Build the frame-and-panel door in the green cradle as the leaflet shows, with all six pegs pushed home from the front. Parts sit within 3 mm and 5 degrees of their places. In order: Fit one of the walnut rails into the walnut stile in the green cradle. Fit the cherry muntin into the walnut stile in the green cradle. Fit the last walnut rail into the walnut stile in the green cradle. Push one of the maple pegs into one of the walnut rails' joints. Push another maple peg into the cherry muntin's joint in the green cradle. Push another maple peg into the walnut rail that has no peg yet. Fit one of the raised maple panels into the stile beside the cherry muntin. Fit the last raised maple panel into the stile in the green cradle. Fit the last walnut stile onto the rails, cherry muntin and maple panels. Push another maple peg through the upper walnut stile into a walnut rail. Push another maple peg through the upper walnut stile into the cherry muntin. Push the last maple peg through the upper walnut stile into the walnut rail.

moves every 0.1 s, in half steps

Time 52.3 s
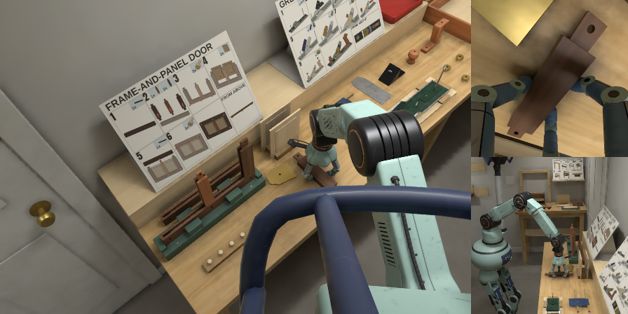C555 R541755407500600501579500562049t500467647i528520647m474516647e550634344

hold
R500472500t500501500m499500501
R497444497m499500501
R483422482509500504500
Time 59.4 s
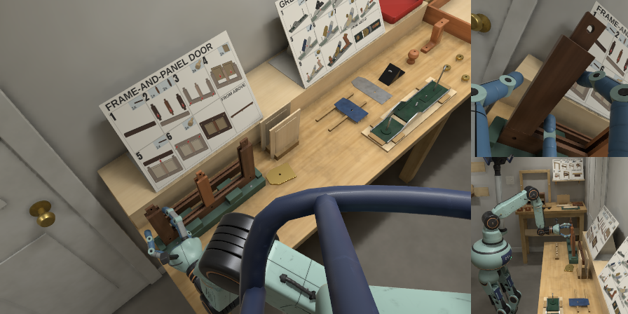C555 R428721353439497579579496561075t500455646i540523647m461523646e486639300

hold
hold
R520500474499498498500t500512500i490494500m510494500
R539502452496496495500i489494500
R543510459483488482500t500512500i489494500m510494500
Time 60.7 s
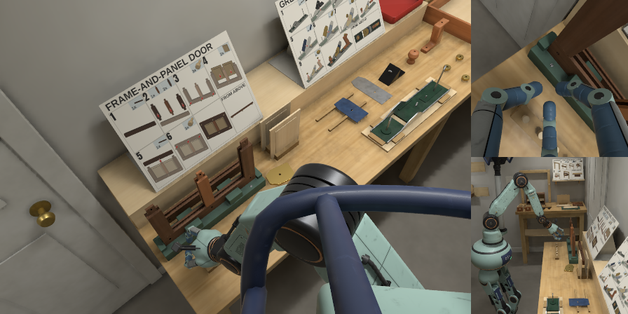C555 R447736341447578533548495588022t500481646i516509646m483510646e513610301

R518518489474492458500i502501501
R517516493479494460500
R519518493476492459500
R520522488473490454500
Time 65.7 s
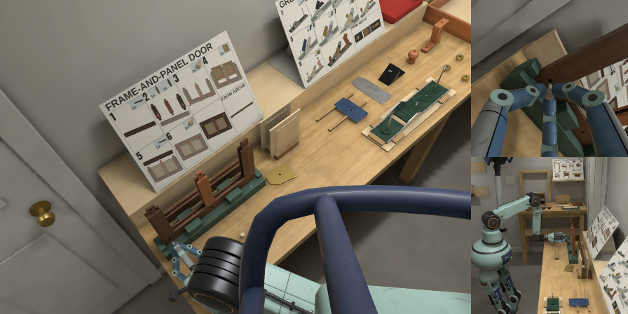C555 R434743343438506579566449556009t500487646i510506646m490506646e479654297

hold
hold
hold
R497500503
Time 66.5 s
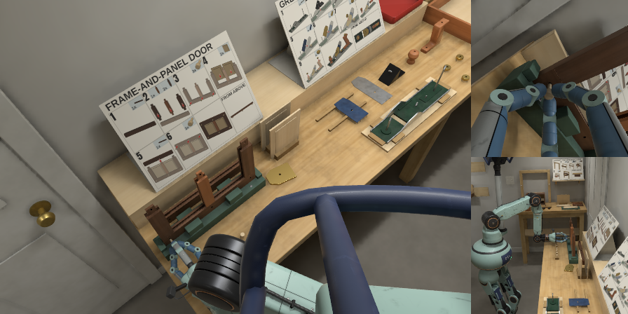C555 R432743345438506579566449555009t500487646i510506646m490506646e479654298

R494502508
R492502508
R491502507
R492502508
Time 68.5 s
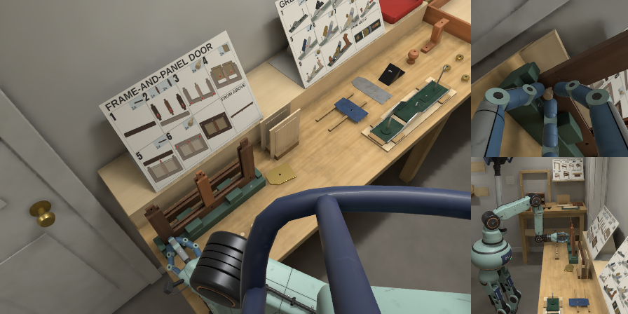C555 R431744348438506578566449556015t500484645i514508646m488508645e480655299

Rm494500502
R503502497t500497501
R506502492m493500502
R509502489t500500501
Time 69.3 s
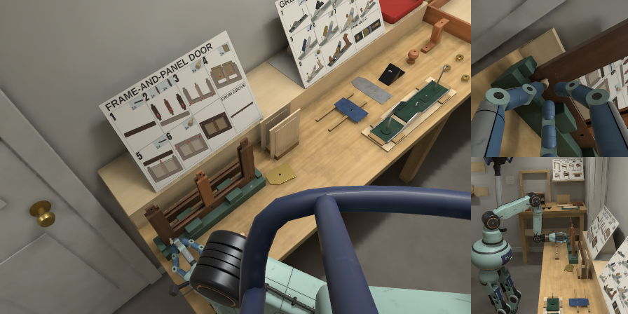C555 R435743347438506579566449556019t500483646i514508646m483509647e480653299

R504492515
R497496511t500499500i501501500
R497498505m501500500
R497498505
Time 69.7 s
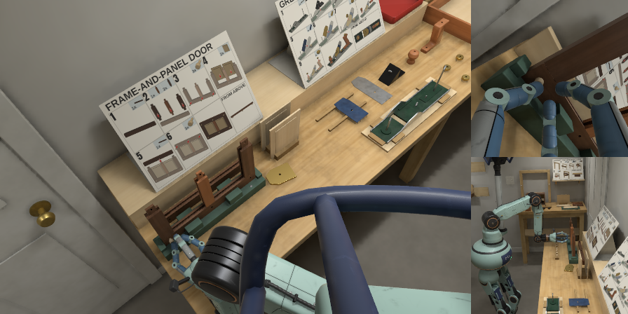C555 R435742349439505579567450555020t500482646i515509646m484509646e481653301

R494500508
R494500508
hold
hold
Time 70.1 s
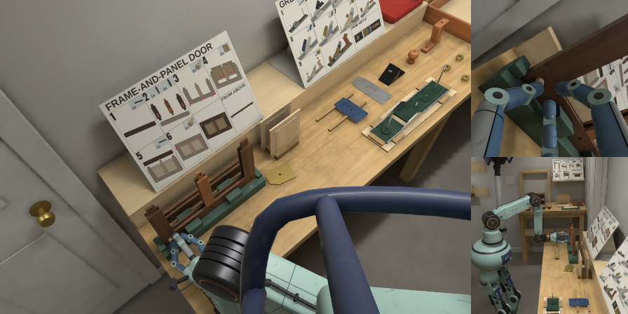C555 R434742349439505579567450555019t500482646i515509646m485509647e481652301

R518496489495498495500t500497501i502501500m498501500
R537490477485496490500
R550492486469492479500
R557496505455488471500
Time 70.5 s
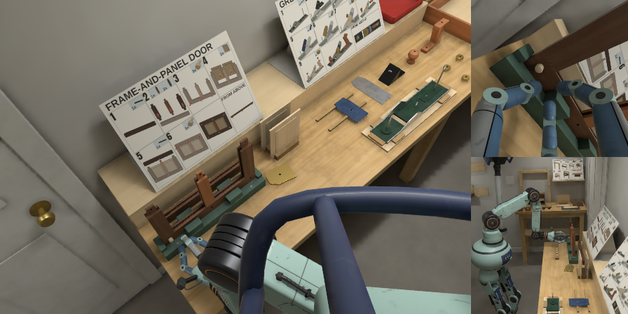C555 R442741347437525574558453566024t500480647i517510646m483510647e486642302

R561498518447486465500
R565500524442486462500
R565500524443490458500
R564500522446494455500
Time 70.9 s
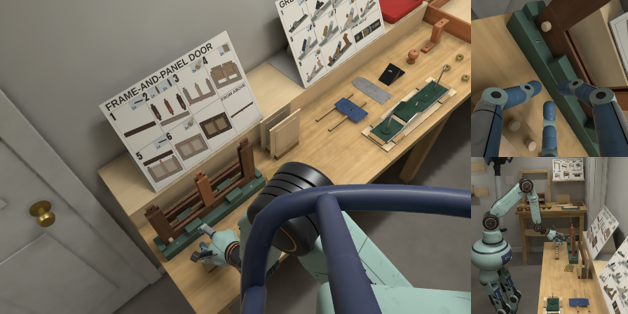C555 R456742350445567550541470586024t500480647i517510646m483510647e507619308

R564500520447498452500
R564498520450502447500
R560498521452504447500
R554500516456506452500
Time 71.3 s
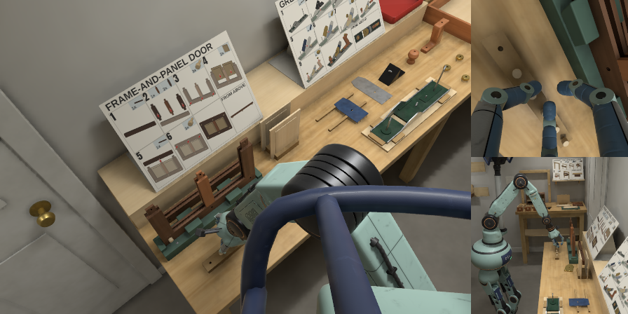C555 R470743353474594521535489593024t500480647i517510646m483510647e519610309

R547500514462504459500
R539502512469504465500
R527504507478502473500
R518502505486502481500
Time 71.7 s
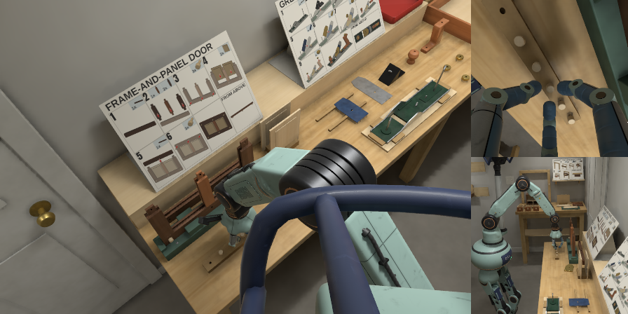C555 R478743354497600501536500593024t500480647i517510646m483510647e519614314

R509502504493502490500
hold
hold
hold
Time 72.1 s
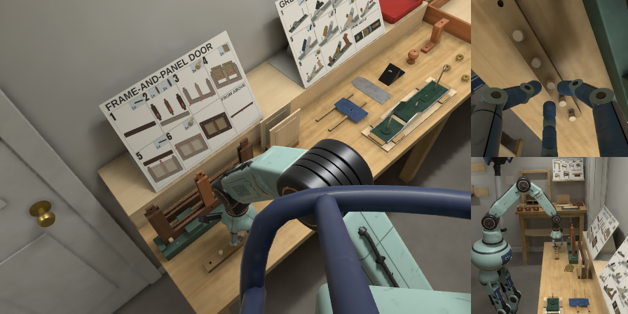C555 R479743354500600499537501593024t500480647i517510646m483510647e518615315

R497506503492500494500
R495514505486500487500
R495522505486500487500
R497524503489500491500
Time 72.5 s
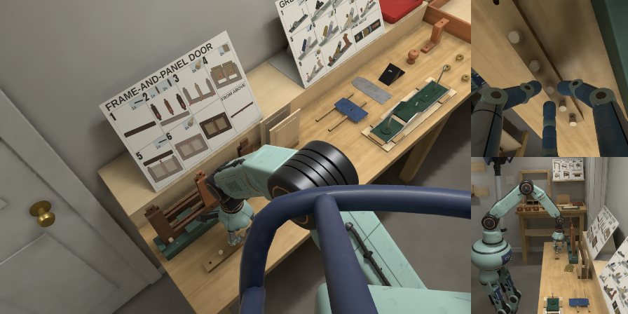C555 R478747355507599491537506593024t500480647i517510646m483510647e515620318

R500520500
R500514500
R500508500
hold
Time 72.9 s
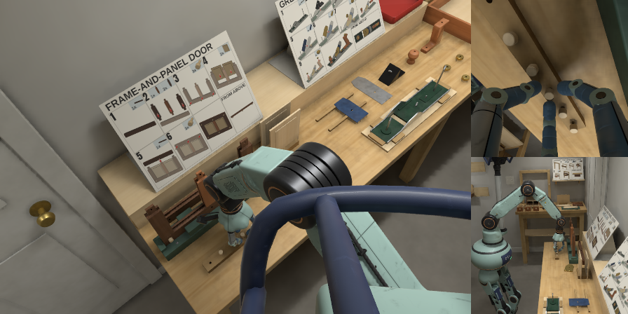C555 R478749355508599489537507593024t500480647i517510646m483510647e514623320

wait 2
Rt500506500i497498501m504498500
hold
Rt500506500i496498500m504498500
Rt500502499i498499499m502499499
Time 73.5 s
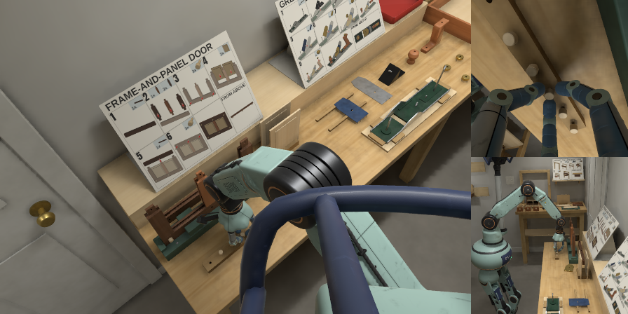C555 R478749355508599489537507593016t500485647i515508647m486508647e514623320

Rt500506497i492495496m507496496
Rt500501500i497498500m502499500
R500488500t500504499i495497498m505497498
R500468500t500509495i488494493m511493493
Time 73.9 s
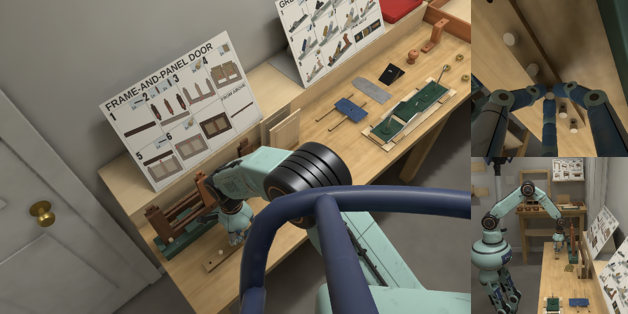C555 R478749355508599489537507593010t500488646i512507646m488507646e514623320

R499464502509500510500t500513493i484491490m516491490
R493480504524500527500t500510495i487493492m513493493
R490492507537498537500m512494493
R486496510543498542500
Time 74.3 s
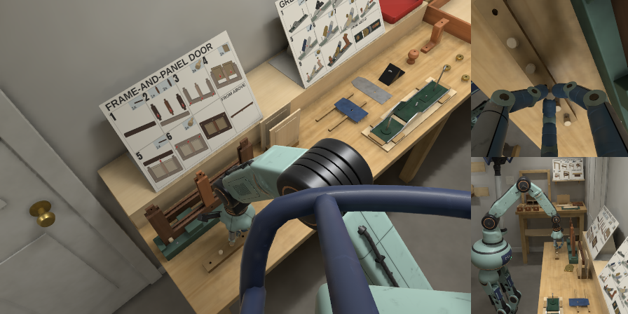C555 R477744357492600506536498593008t500489645i511506645m489506645e519614314

R484498511545500543500t500508496i488494493
R484500511547500543500m511494494
R482500509550500544500i489494493
R479502508552500544500
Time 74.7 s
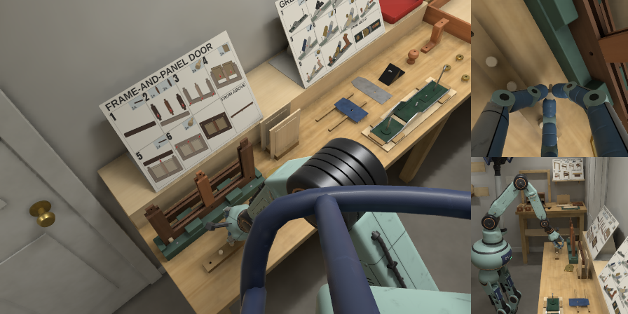C555 R473743360466587534539480590008t500489645i511506645m489506645e521611312

R482502509551502542500
R483500507552502539500
R483500505554504539500
R483502505552506537500
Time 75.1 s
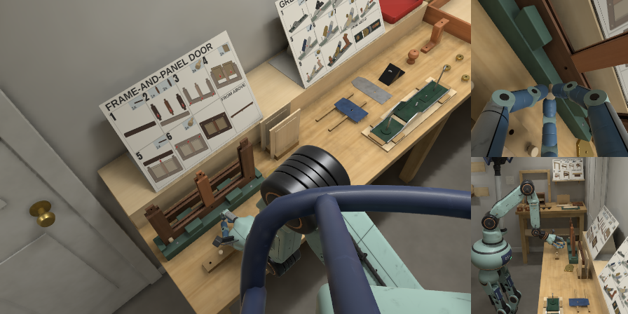C555 R468742363444550565551459576008t500489645i511506645m489506645e511625319

R485504504546506533500
R487506504541504528500
R490508507531504521500
R489512511518502512500
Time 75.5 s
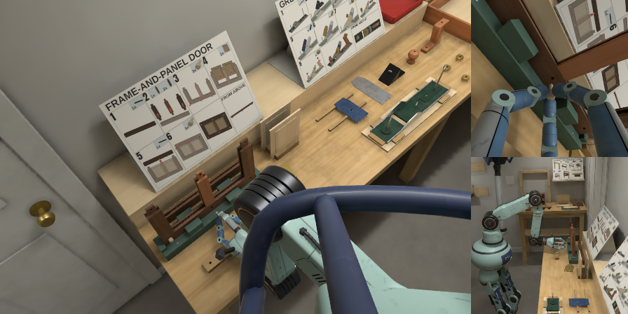C555 R465742364439518577562450561008t500489645i511506645m489506645e500645323

R491512511508500506500
R495506505
R498502501
hold
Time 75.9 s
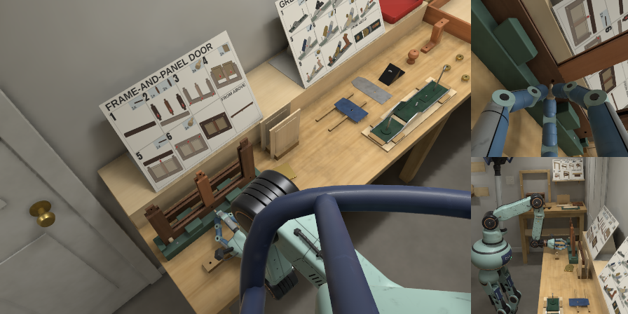C555 R464743366439514578564450559008t500489645i511506645m489506645e499649325

hold
R499500502
R496500507
R494500510
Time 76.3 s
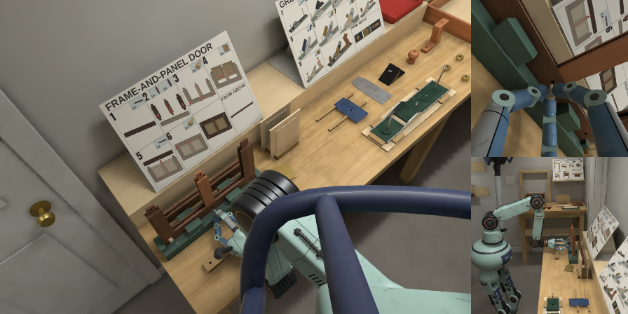C555 R463743367439514578564450559008t500489645i511506645m489506645e499649325

R492500508
R492500508
R494502510i488495494m512494494
R494502510
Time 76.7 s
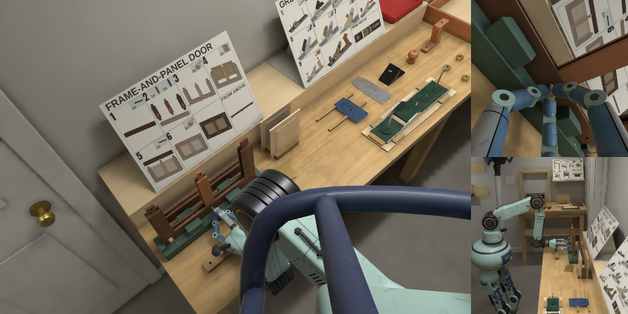C555 R462744369439514578564450559008t500489645i511506645m489506645e499649325

R494502508
R492502508
R493502510
R493502510i489495494m511494493
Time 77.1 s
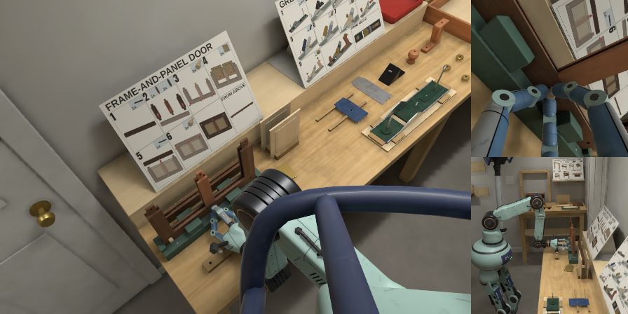C555 R460744371439514578564450559008t500489645i511506645m489506645e499649325

R494502508t500507496
Rm510495494
Rm510494494
Rt500508496i487494493m511494493
Rm512493493
Rt500506498i491496496m508496496
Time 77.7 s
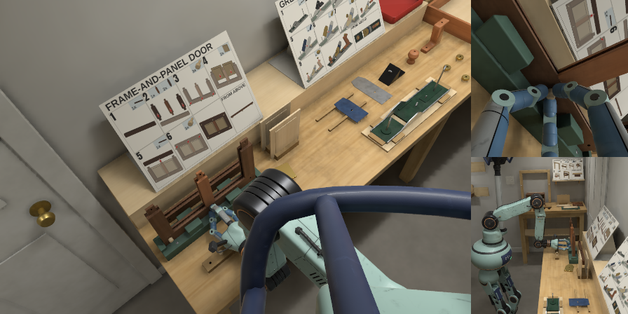C555 R459744372439514578564450559008t500489645i511506645m490506645e499649325

Rt500501499i498499499m502499499
Rt500498500i501501500m499501500
Rt500497500i502502500m497501500
Rt500498500
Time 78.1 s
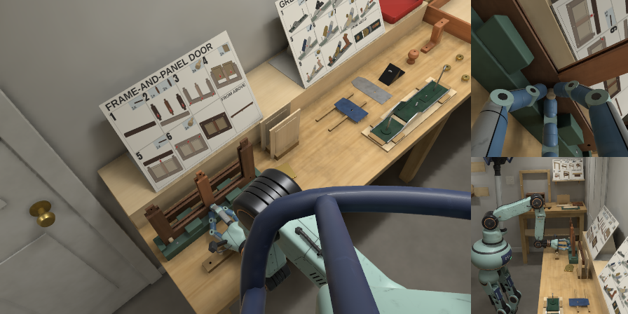C555 R459744372439514578564450559012t500487646i513507646m489508645e499649325

hold
hold
R500502500i500499500
Rm496501501
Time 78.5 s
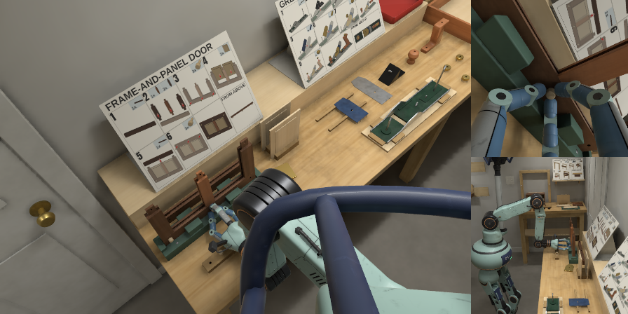C555 R459744372439514578564450559013t500486646i514508646m489508645e499649325

hold
R500502500m495500501
R505504495
R510502491m494500502
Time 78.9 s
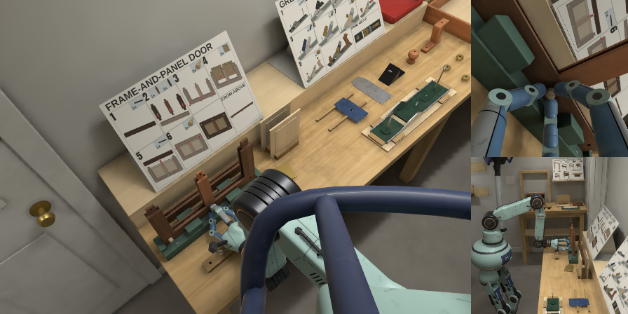C555 R460744371439514578564450559013t500486646i514507646m489509645e499649325

R511500489
R512496492
R516490504t500499500m501500500
R518488514t500497501i501501501
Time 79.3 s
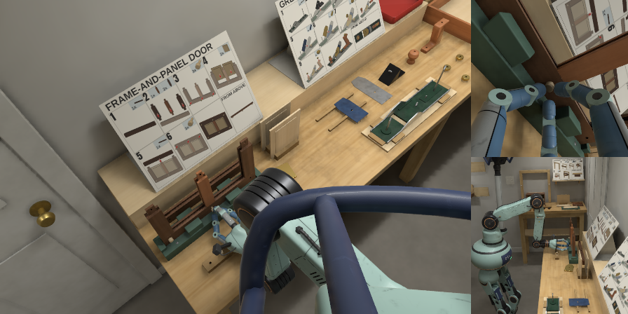C555 R463743370439514578564450559016t500486646i514507646m484508646e500648326

R511490516m501500500
R502494514t500497501
Ri501501500
R499500504
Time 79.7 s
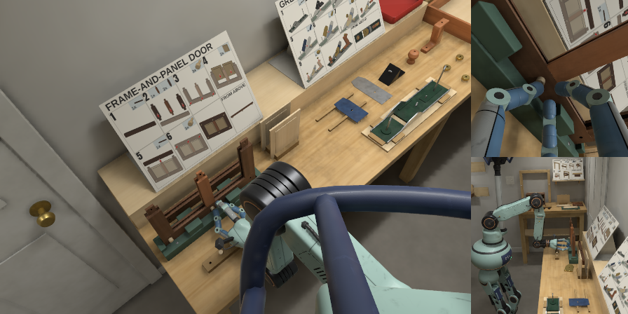C555 R464742373439514578564450559019t500482647i515508647m485508646e503647328

R495500505
R494500508
hold
hold
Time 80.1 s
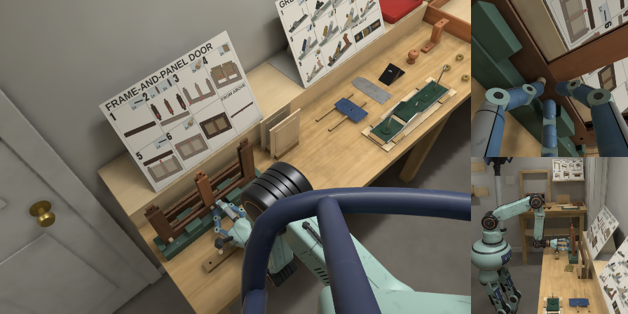C555 R464742373439514578563450559019t500483646i515509646m485508646e503647328

R509494493497502497500t500496500i502501500m498502500
R522490481490502493500t500496501
R532494481476500482500m498501500
R539498489463498471500t500500501
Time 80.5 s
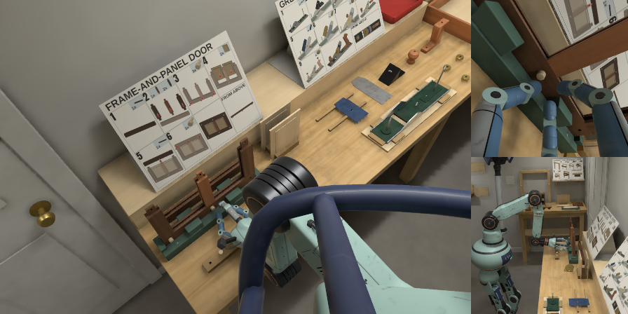C555 R468741370440525576560451563024t500479647i517510646m483510646e506639326

R540498495453498465500t500501500
R543500496448498461500
R543500496447498459500
R543500498448500456500
